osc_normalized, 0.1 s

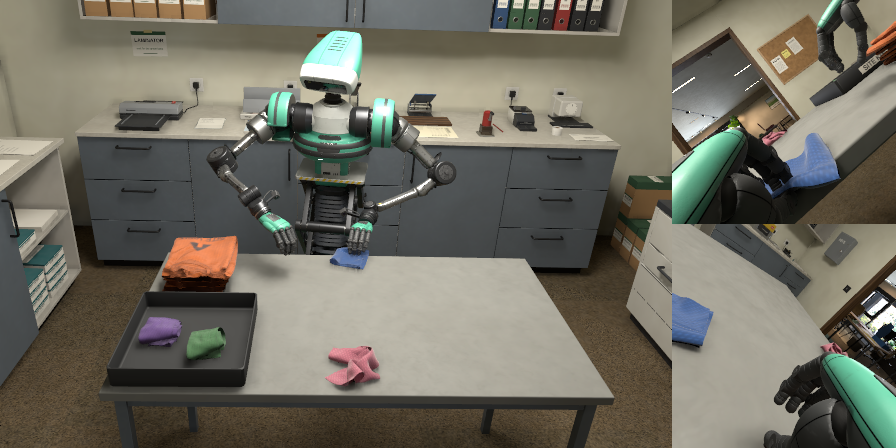R 563 -71 79, 15 24 -96, 48 83 29, 26, tips 15 26 125, 21 68 125, 4 68 125, -13 68 122, -28 70 110. L 408 139 9, 65 -10 -75, -74 12 -66, 2, tips 16 -42 122, 21 -59 125, 4 -60 124, -13 -57 122, -28 -58 109. Base. Camera 2235 295 1012, -89 -11 -44, -14 99 3

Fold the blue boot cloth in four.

[0.000, 0.000, 0.000, 0.000, 0.000, 0.000, 0.45, 0.000, 0.000, 0.000, 0.000, 0.000, 0.000, 0.000, 0.000, 0.000, 0.000, 0.000, 0.000, 0.000, 0.000, 0.000, 0.000, 0.000, 0.000, 0.000, 0.000, 0.000, 0.88, -0.001, 0.023, 0.008, 0.000, -0.006, 0.005, 0.000, -0.007, 0.005, 0.000, 0.000, 0.000, 0.000, 0.000, 0.000, 0.000, 0.000, 0.000]
